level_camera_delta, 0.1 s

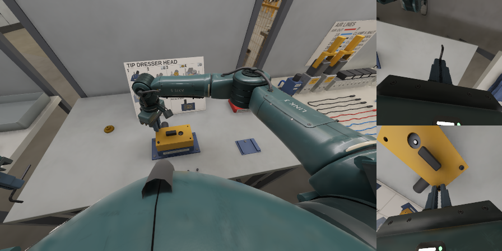R -136 431 349, -1 100 0, -37 0 -93, 9. L -459 351 94, 0 100 0, -98 0 -18, 4. Base. Head -10 50. Camera 1399, 0 77 64, 100 0 0

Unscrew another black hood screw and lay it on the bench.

R500498500500500500491 L500500500500500500497 B500500500 E500500
